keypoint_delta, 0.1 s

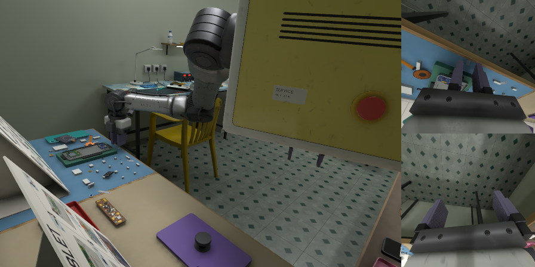R 434 402 844, 0 100 0, 92 0 -40, 94. L -300 427 925, 0 100 0, 90 0 -44, 22. Base. Camera 1310, 3 37 93, 100 -9 0

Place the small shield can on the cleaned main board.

R500500500 L500505500491500504509500496 B500500500
